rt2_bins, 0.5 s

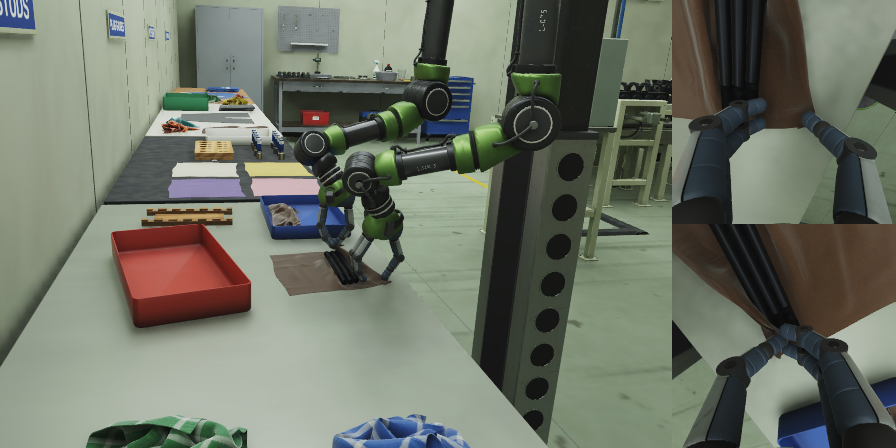R 359 -91 861, 5 14 -99, 94 -35 0, 0, tips 0 -6 146, 12 4 147, -12 4 147. L 307 87 841, 11 -4 -99, -99 -8 -11, 38, tips 0 28 146, 12 -27 147, -12 -27 146. Base. Camera 668 1257 1316, -22 -93 -29, -98 21 4

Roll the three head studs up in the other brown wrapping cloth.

0 128 128 128 128 128 128 254 128 128 128 128 128 128 128 128 128 125 129 140 130 104 146 138 128 130 128 128 125 128 128 126 128 128 128 128
